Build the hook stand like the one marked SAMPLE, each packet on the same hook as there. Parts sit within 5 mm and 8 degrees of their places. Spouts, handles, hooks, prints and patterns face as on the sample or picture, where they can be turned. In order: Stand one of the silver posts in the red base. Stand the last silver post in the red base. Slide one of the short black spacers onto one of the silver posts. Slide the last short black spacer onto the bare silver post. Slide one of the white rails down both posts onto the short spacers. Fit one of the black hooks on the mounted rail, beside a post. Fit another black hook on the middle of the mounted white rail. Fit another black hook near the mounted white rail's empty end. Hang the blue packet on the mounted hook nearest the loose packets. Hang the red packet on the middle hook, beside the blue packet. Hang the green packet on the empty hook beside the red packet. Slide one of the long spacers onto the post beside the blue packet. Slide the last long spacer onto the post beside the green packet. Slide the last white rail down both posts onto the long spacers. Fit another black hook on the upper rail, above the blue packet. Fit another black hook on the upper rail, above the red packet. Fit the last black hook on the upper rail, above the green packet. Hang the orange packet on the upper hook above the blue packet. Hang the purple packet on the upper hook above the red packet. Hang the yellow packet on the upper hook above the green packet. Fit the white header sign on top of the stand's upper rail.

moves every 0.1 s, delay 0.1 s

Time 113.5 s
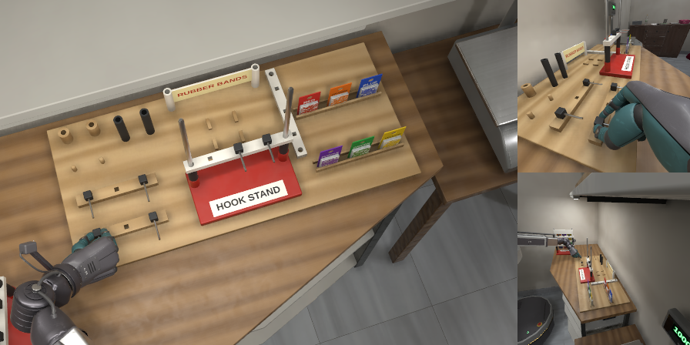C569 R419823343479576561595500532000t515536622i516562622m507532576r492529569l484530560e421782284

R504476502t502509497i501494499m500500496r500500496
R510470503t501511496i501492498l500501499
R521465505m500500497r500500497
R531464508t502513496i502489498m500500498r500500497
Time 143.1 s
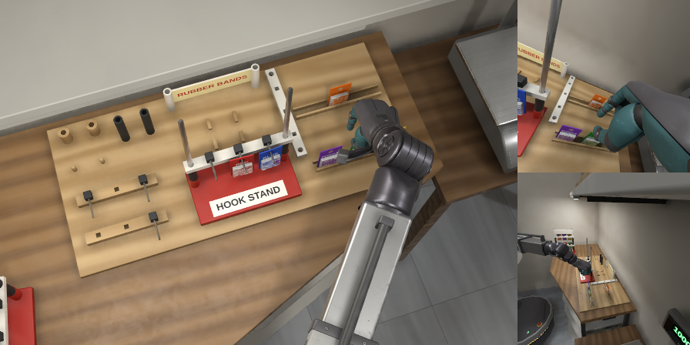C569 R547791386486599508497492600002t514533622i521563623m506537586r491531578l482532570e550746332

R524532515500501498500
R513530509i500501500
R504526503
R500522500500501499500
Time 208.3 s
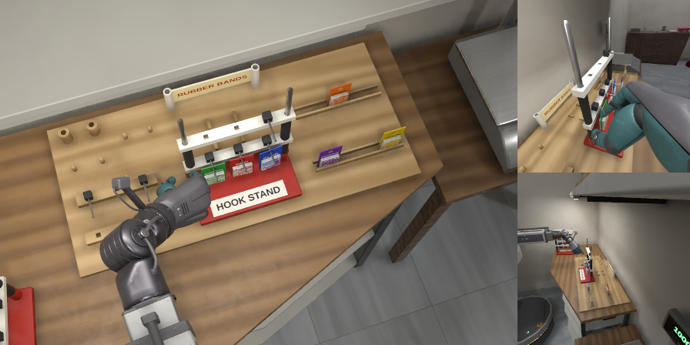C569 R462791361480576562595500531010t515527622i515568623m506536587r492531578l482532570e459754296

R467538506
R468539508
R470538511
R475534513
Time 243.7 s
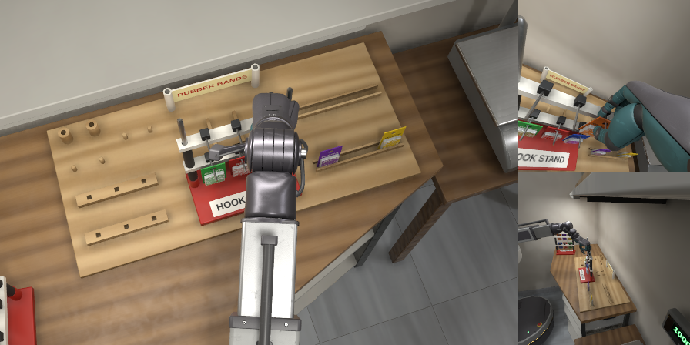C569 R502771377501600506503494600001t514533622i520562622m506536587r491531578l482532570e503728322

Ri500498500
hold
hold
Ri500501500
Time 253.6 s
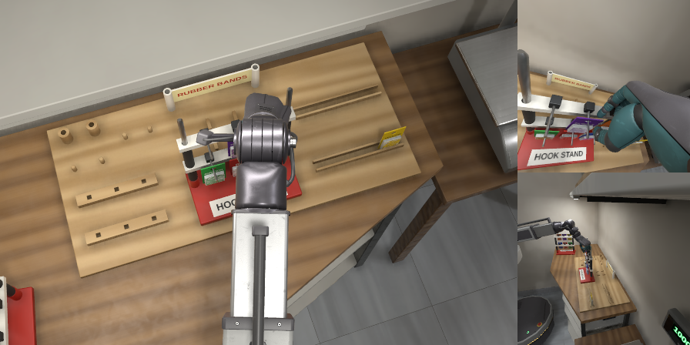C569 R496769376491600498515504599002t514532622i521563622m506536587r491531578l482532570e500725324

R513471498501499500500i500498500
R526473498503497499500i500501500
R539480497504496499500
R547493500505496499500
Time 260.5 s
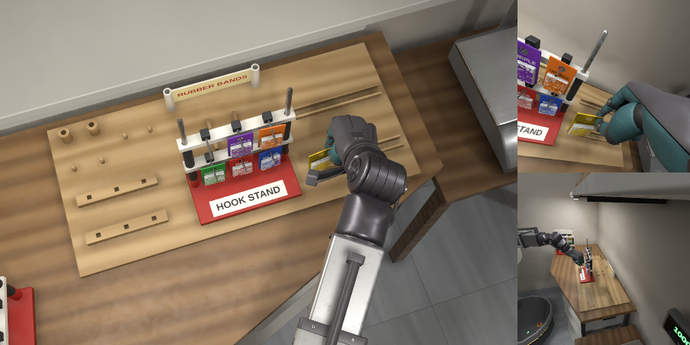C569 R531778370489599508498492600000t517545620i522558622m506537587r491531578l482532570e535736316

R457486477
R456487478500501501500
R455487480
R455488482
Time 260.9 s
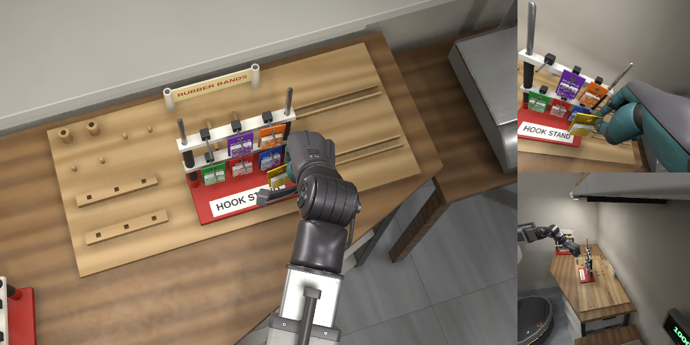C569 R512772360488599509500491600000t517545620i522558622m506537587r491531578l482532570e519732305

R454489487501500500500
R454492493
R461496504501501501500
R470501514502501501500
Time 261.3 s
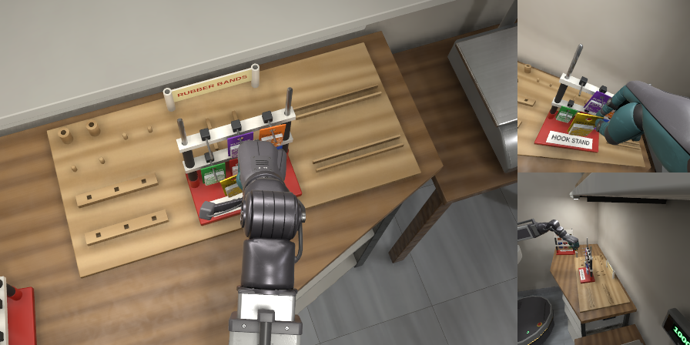C569 R492767355489599510500490599000t517545620i522558622m506537587r491531578l482532570e503729298

R483504517501500500500
R492504515
R497502509
R499501503
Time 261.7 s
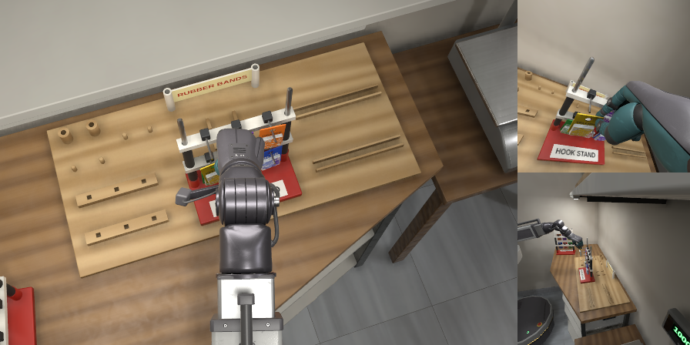C569 R485769361489599512501488599000t517545620i522558622m506537587r491531578l482532570e495729303

hold
hold
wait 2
R501501501
hold
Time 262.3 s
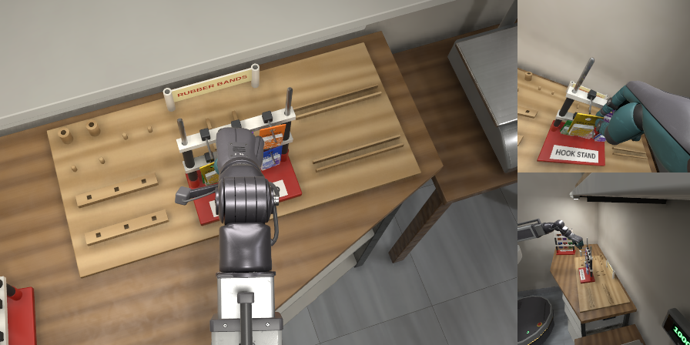C569 R485769361488599512501488599000t517545620i522558622m506537587r491531578l482532570e495730303

hold
hold
R500500503499502502500
R500501505497504504500
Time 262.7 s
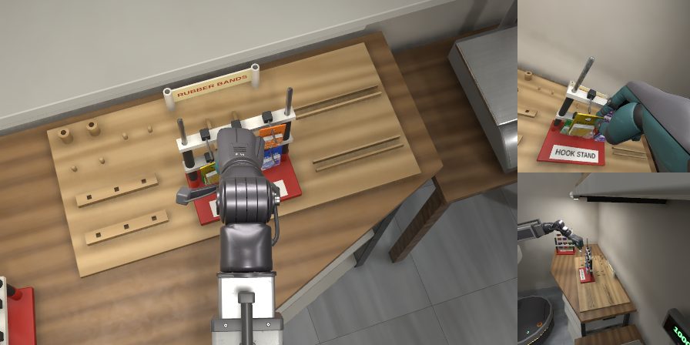C569 R485769361488599512501488599000t517545620i522558622m506537587r491531578l482532570e495730303

R499501508496505505500
R498501510497505505500
R497502513498504503500
R496503515
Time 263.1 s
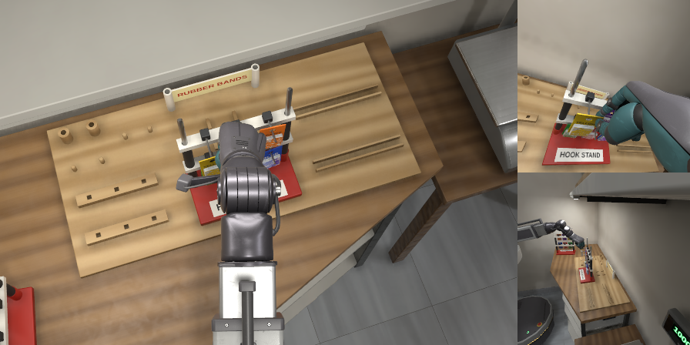C569 R485769364482598508508493599000t517545620i522558622m506537587r491531578l482532570e496729307

R495503515
R496503513
R498502508
hold
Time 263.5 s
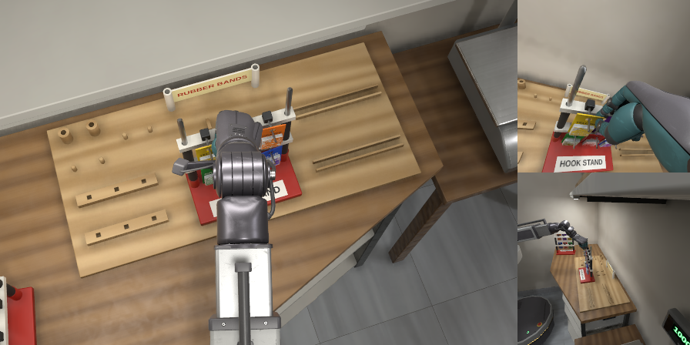C569 R483771370482598508510494599000t517545620i522558622m506537587r491531578l482532570e494730314

R500500501
hold
Rt497491502i500502500
Rt498492501
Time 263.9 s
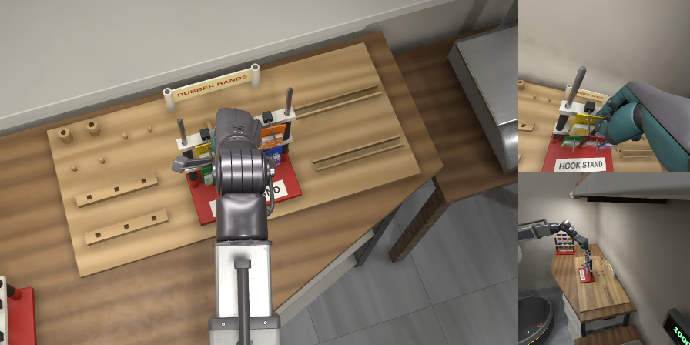C569 R483771370482598508510494599000t517545620i522558622m506537587r491531578l482532570e494730314

Rt498492502
Rt498493501i499502501
Rt498494500i499502500
Rt498496500i499502500
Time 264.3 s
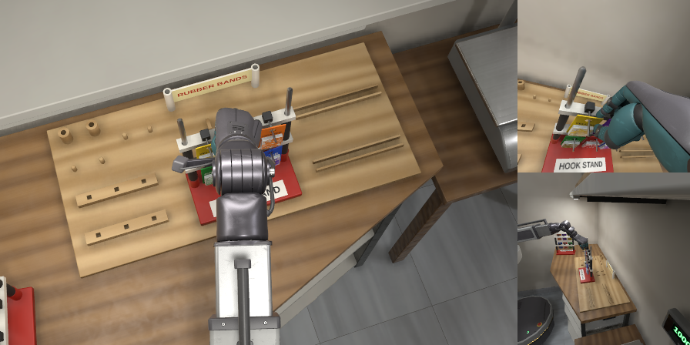C569 R483771370482598508510494599000t515535622i522560622m506536587r491531578l482532570e494730314

Ri499502500
Ri500502500
Ri500502500
Ri500502500
Ri500502500
Ri500501500
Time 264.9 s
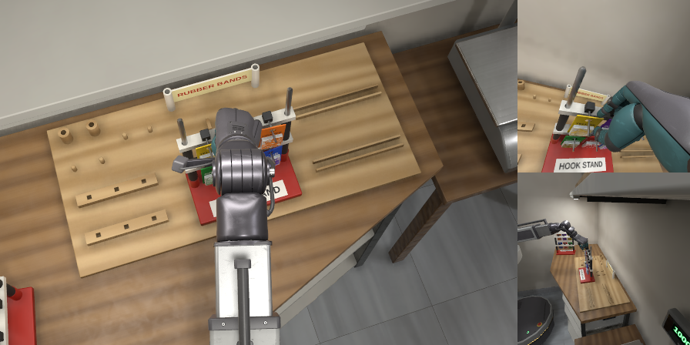C569 R483771370482598508510494599002t513532622i521563623m506536587r491531578l482532570e494730314

hold
R500499501i500499500
R500492501
R499483501
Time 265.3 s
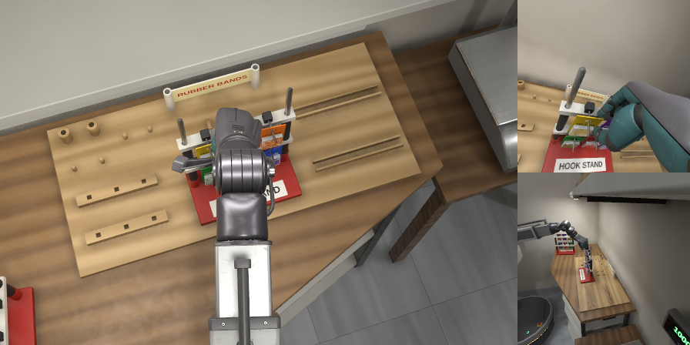C569 R483770370482598508510494599003t513532622i521564623m506536587r491531578l482532570e494730314

R497476504499499497500
R495472508499499494500
R489472517498500490500
R483475524496500486500
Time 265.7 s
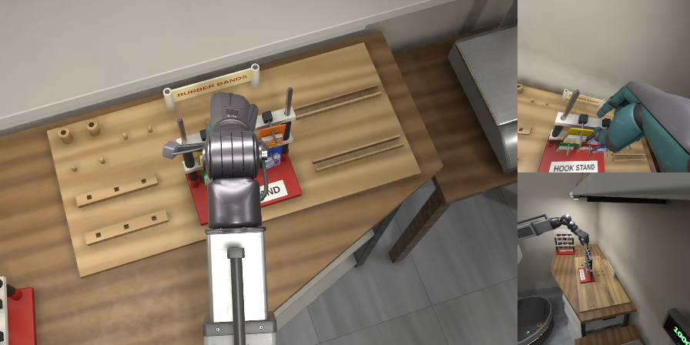C569 R481759373488599507509494599003t513532622i521564623m506536587r491531578l482532570e492721316

R482482527495499484500
R484490525496498484500
R486498522497497484500
R487505520497497484500
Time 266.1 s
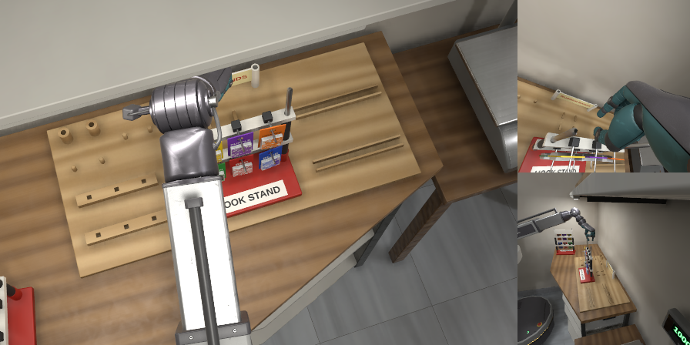C569 R475752383511599501506499600002t513532622i521564623m506536587r491531578l482532570e477711330

R490512519497496485500
R493516518498495486500
R495517516499495487500
R496516513500495489500
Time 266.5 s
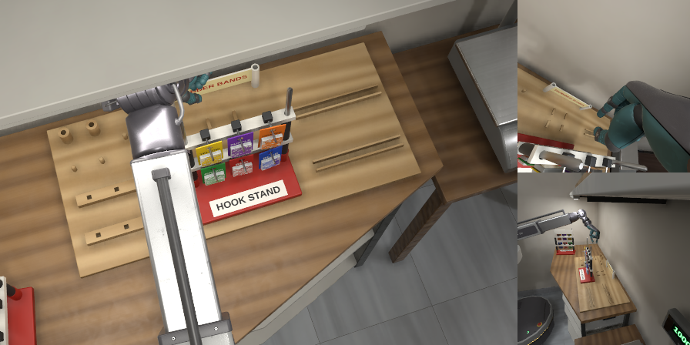C569 R471757391534594498500502600002t513532622i521564623m506536587r491531578l482532570e465715340

R497513510500496493500
R499510507500498496500
R500505504500499498500
hold
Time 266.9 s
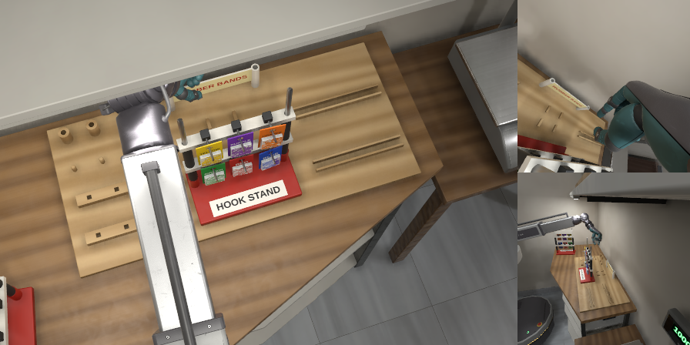C569 R471763395543590500495502600002t513532622i521564623m506536587r491531578l482532570e461721344

hold
hold
Rt500499500i500502500
Rt500491502i501512501m499505509
Rt501476503i501521501m498525529
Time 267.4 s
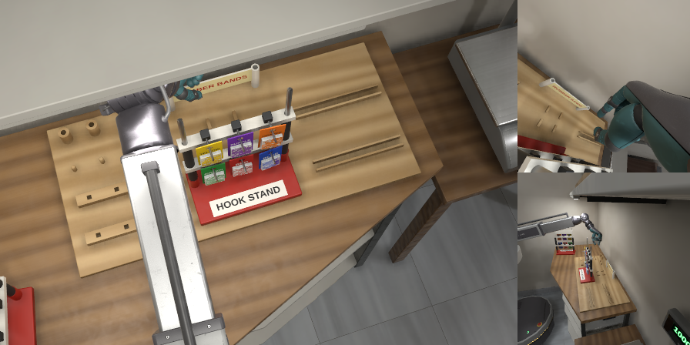C569 R471763395543590500495502600003t513532622i521564623m506536587r491531578l482532570e461721344

Rt502464501i502532497m499545534
Rt502468499m501556526
Rm502543511
Rt500490497i501510497
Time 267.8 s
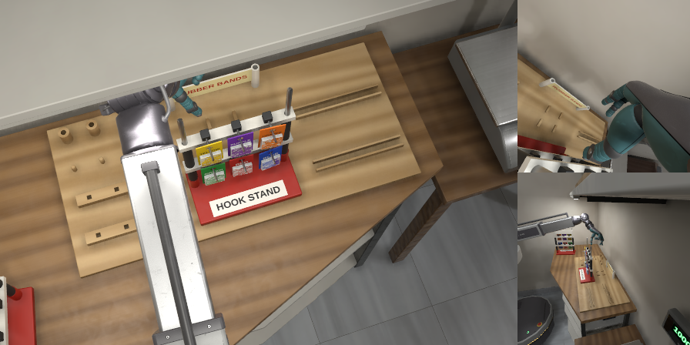C569 R471763395543590500495502600078t515497624i523596621m505584623r491531578l482532570e461721344

Rt500495499m501513500
Rm500508499
R500503502500499498500t500502500i500494502m500496500
R500508506500498496500t500507500i500490503m500490500
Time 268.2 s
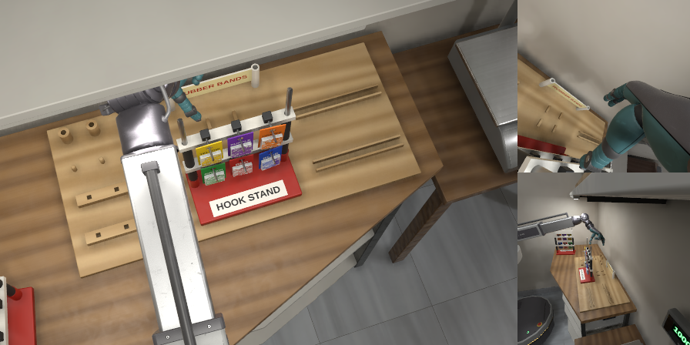C569 R471763395543590500495502600093t515490622i524603619m507603623r491531578l482532570e461721344

R500513509500497495500t500510500i500489503m500488500
R500515510501497494500t500511500i500490502m500490500
R499516511501497494500t500511500i500490501m500490500
R499517511501496494500t500511500i500489501m500489500
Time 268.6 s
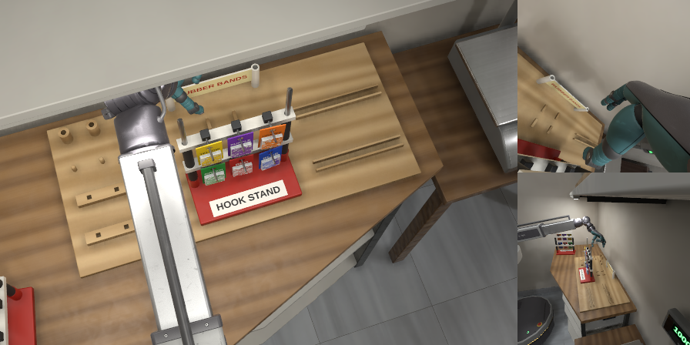C569 R471768399551586503491502600074t515501622i524590623m506590623r491531578l482532570e459726346

R500518511501496494500t500510500i500489500m500489500
R501518511501496494500t500508500i500489500m500489500
R500518512501496494500t500507500i500491500m500489500
R500518512501497495500t500507500i500491500m500489500
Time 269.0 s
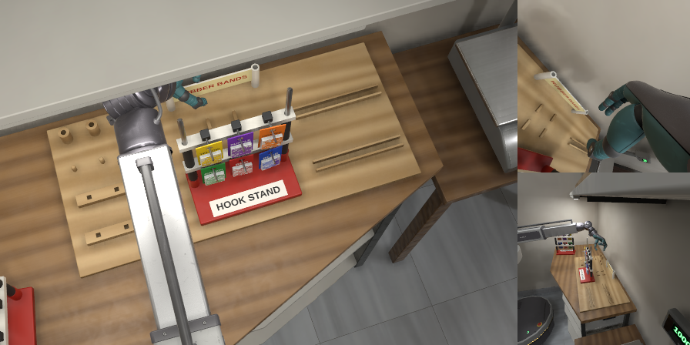C569 R471776404558581507485502599049t515512622i524576623m506576623r491531578l482532570e457735349

R501519512501497495500t500507500i500490500m500489500
R501518512501496495500t500508500i500493500m500494500
R501518512501496495500t500508500i500493500m500495500
R501517512502497496500t500509500
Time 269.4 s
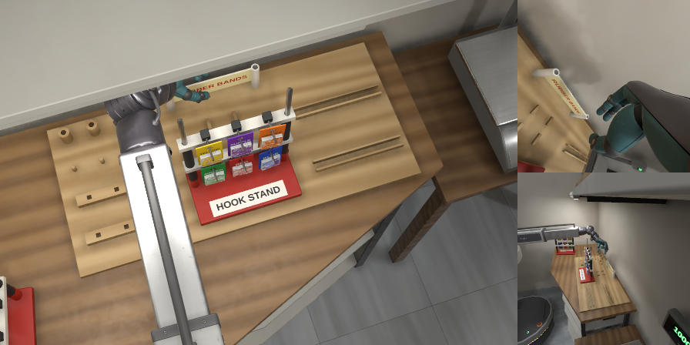C569 R471784409564576511480502598030t515521623i524566623m506565623r491531578l482532570e455743352

R501518512502497496500t500506500
R501518512501497496500t500506500
R501517513501497496500t500503499i500499500m500499499
R501517513502497497500t500504499i501500500m500500499
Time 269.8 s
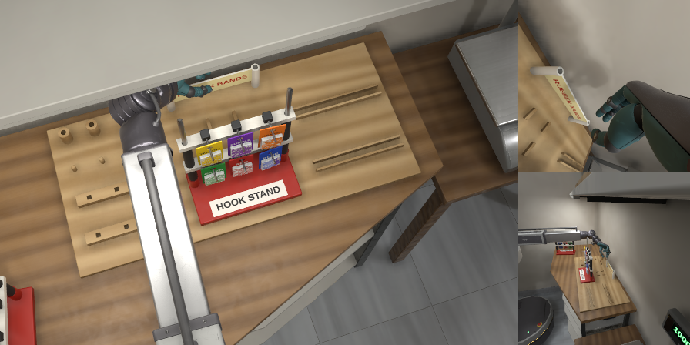C569 R472791414568572515476502597019t515529623i524563623m506563623r491531578l482532570e454752356

R501517513502497497500i500501500
R502518512502497497500i500501500m500501500
R502517512502498497500
R501517513501498497500
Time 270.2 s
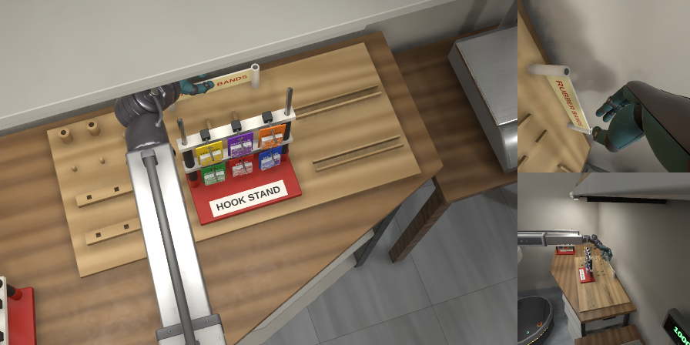C569 R472799420571568520472500596017t515532622i524563623m506563622r491531578l482532570e454760359

R501518513501498497500
R501517512502497498500
R501519509501498499500
R501520505
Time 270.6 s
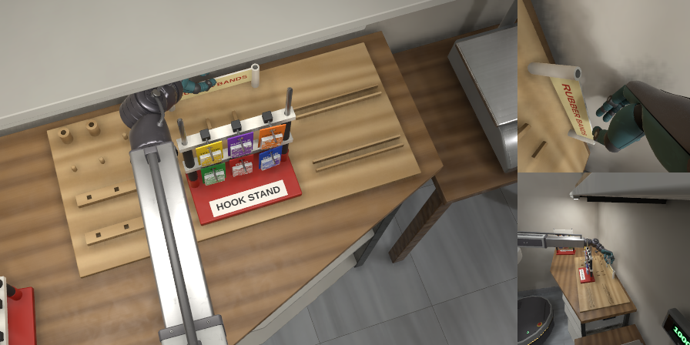C569 R473807426572565524469500595017t515532622i524564623m506563623r491531578l482532570e454769363

R501519501
R500517500
R500511500
R500505500
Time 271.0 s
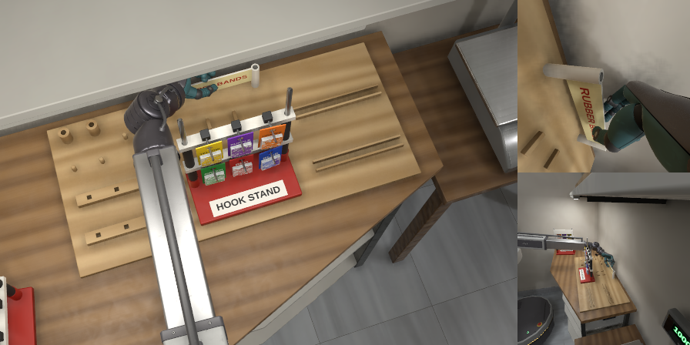C569 R473814426573564524469500595017t515532622i524564623m506563623r491531578l482532570e454776364

hold
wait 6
R501500499500500499500
R502500499501499499500
hold
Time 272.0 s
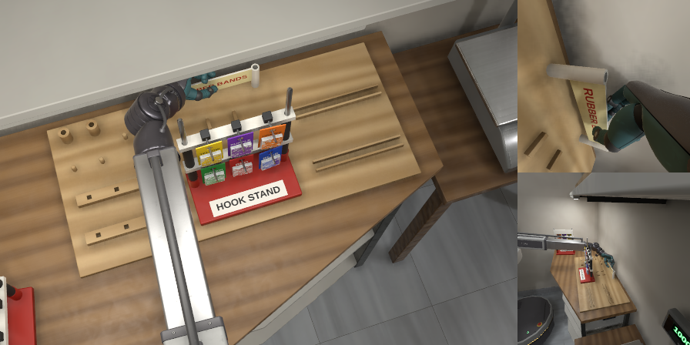C569 R473815426573564524469500595017t515532622i524564623m506563623r491531578l482532570e454777364

hold
hold
Rt500507500i498495499m499498500
hold
Rt500507499i498495498m499498500
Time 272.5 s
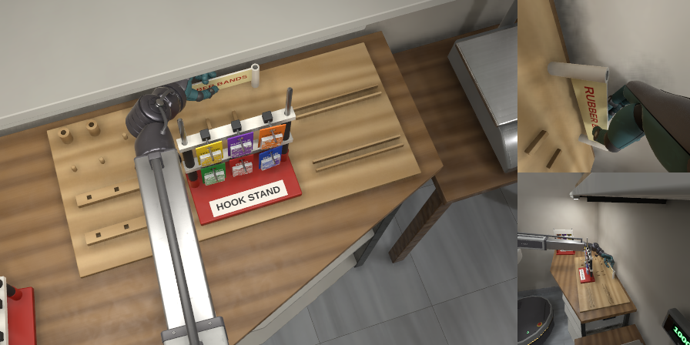C569 R473815426573564525468499595015t515533622i523563623m506563623r491531578l482532570e455777364

Rt501508498i499495498m499498500
Rt502508498i499495498m499497500
Ri500495498
Rt501508498i500495498m499497500
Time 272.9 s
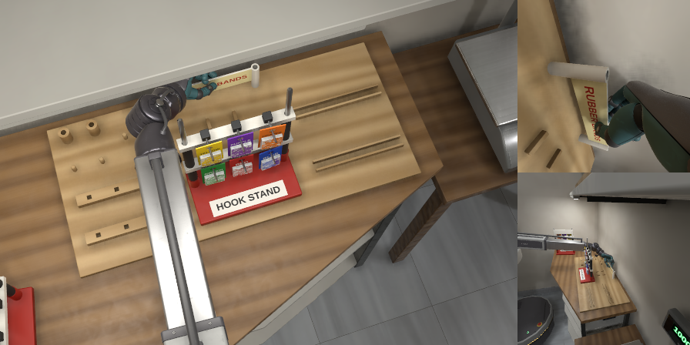C569 R473815426573564525468499595003t516541621i521557621m505560623r491531578l482532570e455777364

Rt501509497m499497499
R500500500t501510497m500496499
Rt501511495
Rt501512495
Rm500496498
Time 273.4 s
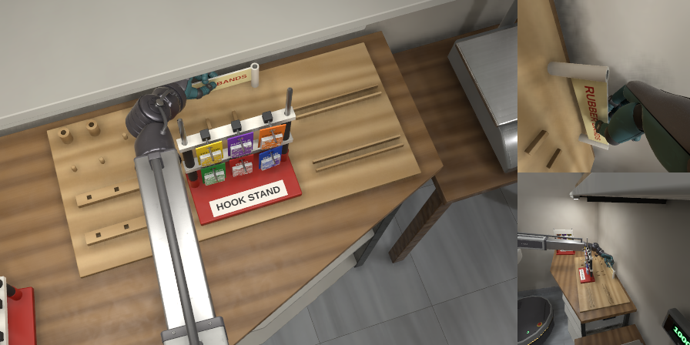C569 R473815426573564525468499595000t516543621i522558621m504558623r491531578l482532570e455777363

R500498500
R500491500
R500483500
R500478499
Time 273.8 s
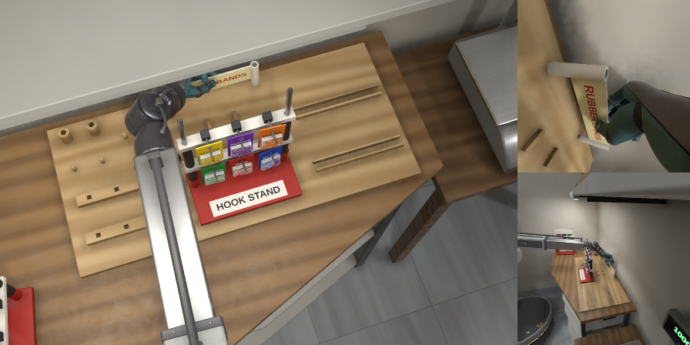C569 R473812426573564525468499595000t516543621i522558621m504559623r491531578l482532570e455776363

R500475496
R500469488
R500462481
R500456477
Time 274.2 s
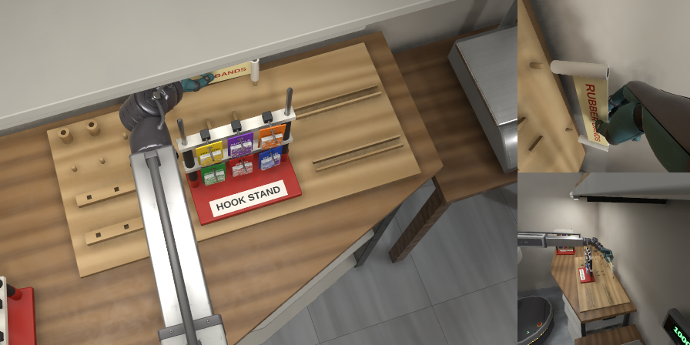C569 R473800422573564525468499595000t516544621i522558621m504558623r491531578l482532570e455766361

R500454478
R501452479
R502451481
R503450482500500500500
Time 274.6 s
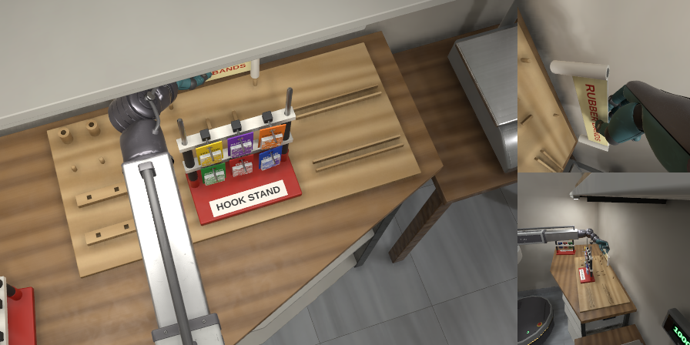C569 R473780412573564526468499595000t516544621i522558621m504558623r491531578l482532570e455749351

R504450484500499500500
R506450486
R509451487501499500500
R511451486501498500500
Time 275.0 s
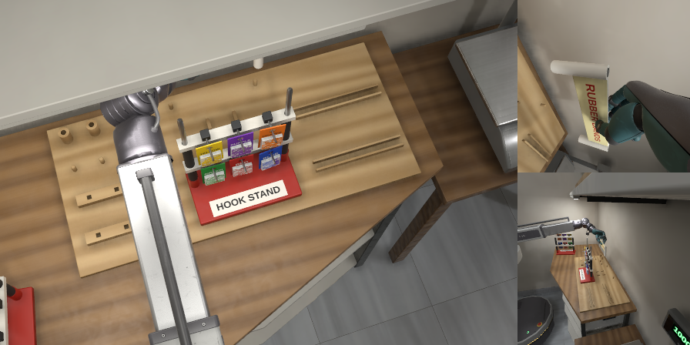C569 R475757405572564527466498594000t516544621i522558621m504558623r491531578l482532570e458730343

R513452484500498500500
R516456478501497500500
R517462473501497500500
R516474470501497499500
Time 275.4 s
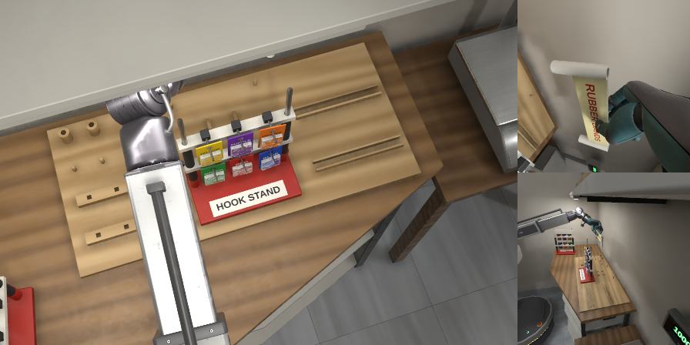C569 R481737397570564531462497593000t516544621i522558621m504558623r491531578l482532570e464713335

R513486470500498499500
R510496476500499500500
R506501484
R503503493
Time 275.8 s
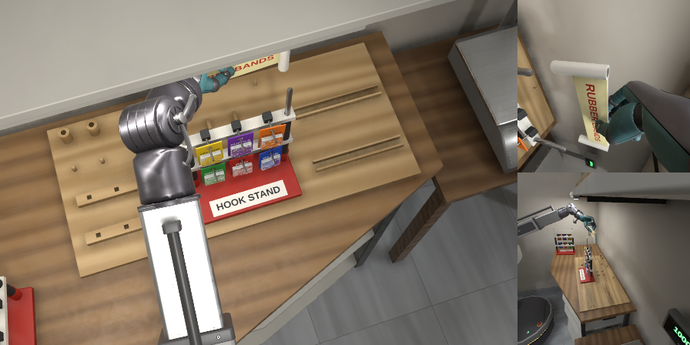C569 R487732385570563534460496591000t516544621i522558621m504558623r491531578l482532570e470707322

hold
hold
hold
hold
hold
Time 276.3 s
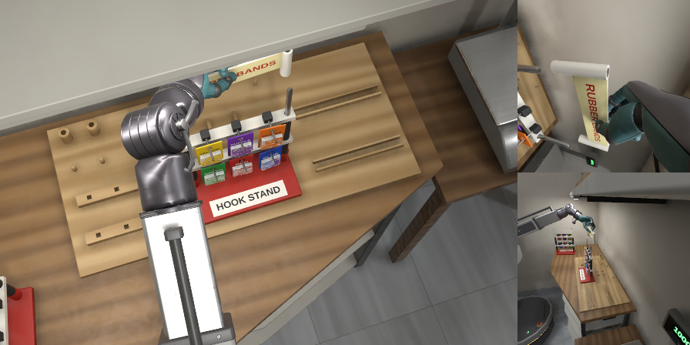C569 R487732384570563533460496591000t516544621i522558621m504558623r491531578l482532570e471708320

hold
R500501501
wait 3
R500500500
R501500498
R502500496499501500500
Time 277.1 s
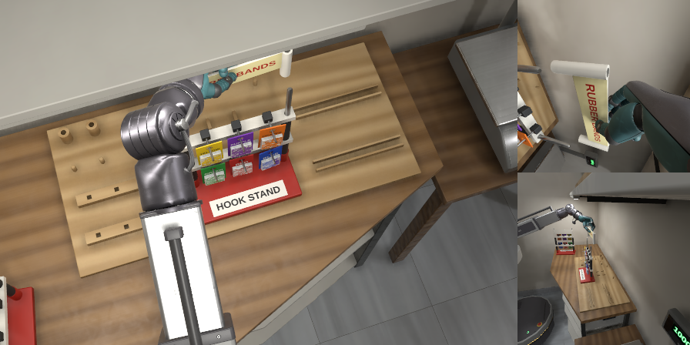C569 R487732384570563533460496591000t516544621i522558621m504558623r491531578l482532570e471708320

R502500495499502500500
R502501496499502500500
R502501496499502500500
R502500496499502500500
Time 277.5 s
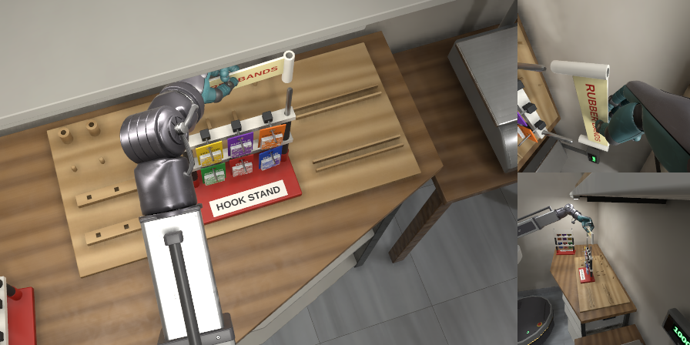C569 R488733381570564531462497592000t516544621i522558621m504558623r491531578l482532570e471708318

R501501496
R501502498499501500500
R501503499
R500503500
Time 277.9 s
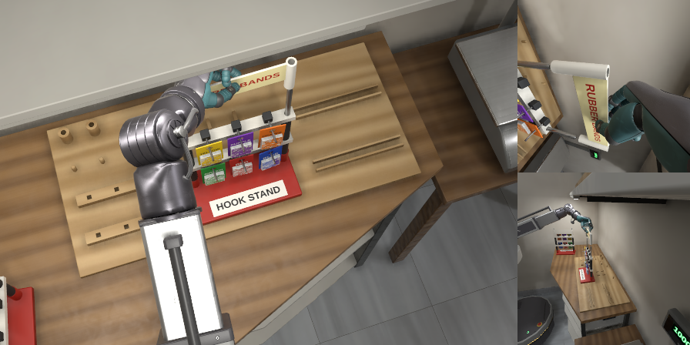C569 R488733379571564529464498593000t516544621i522558621m504558623r491531578l482532570e471708317

R500503501
R500503501
R500503501
R500503501
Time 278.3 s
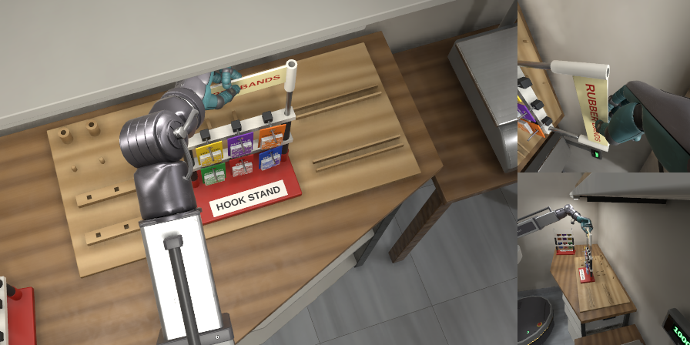C569 R488734379571564528464499593000t516544621i522558621m504558623r491531578l482532570e471709317

R500504501
R500505501
R500505501
R500505501
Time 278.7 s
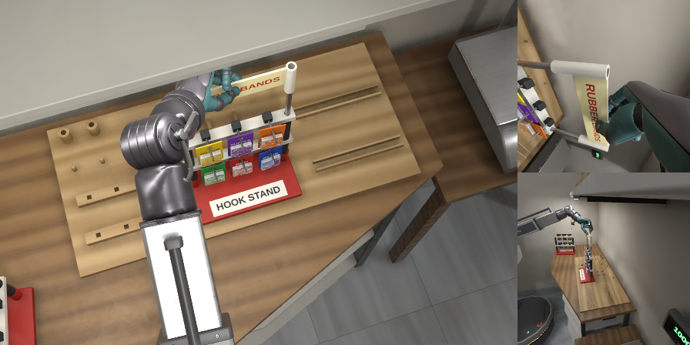C569 R488736379571564528464499593000t516544621i522558621m504558623r491531578l482532570e471711317

R501505501
R501504501
hold
hold
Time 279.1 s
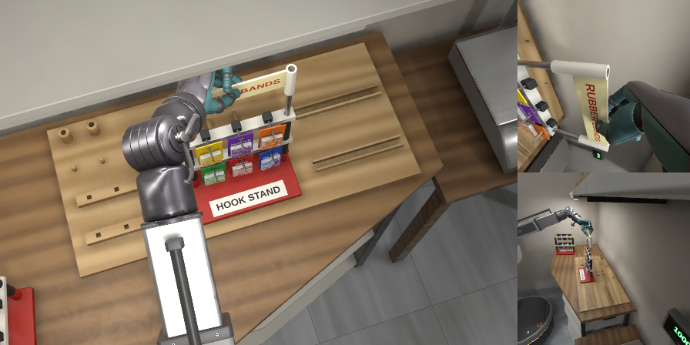C569 R489738379571564529464499593000t516544621i522558621m504558623r491531578l482532570e471712317

hold
R500509501
R500518501
R500525500
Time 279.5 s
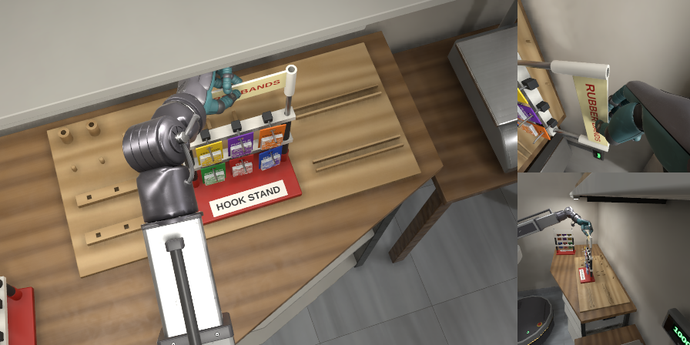C569 R489740380571564528464499593000t516544621i522558621m504558623r491531578l482532570e471714317

R500528500500500501500
R500529501
R501527501
R501522501
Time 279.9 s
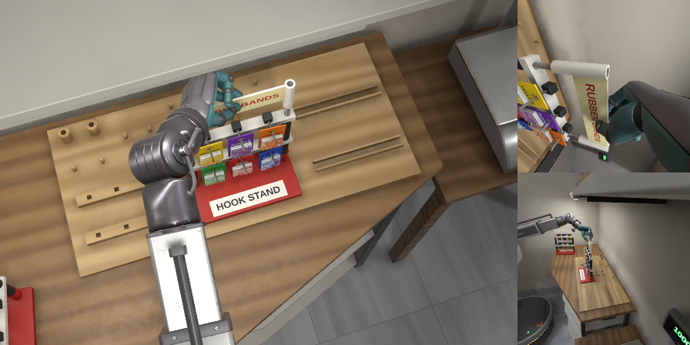C569 R488752380571565528464498593000t516544621i522558621m504558623r491531578l482532570e471724317

R500516500
R500508500
hold
hold
